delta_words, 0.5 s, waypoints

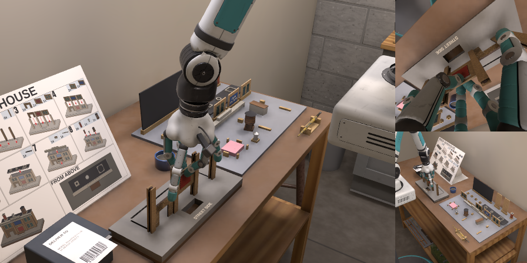R -3 573 840, -8 100 5, -83 -10 54, 1, tips 0 -6 146, 89 -29 145, 6 8 147, -6 8 148, -89 -29 145. Base. Camera 690, 2 49 87, 100 -4 0

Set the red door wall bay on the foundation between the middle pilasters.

R down 33 tipaway 0 close 1t499511493i501500500m489488490r510490492l500500500 B500500500
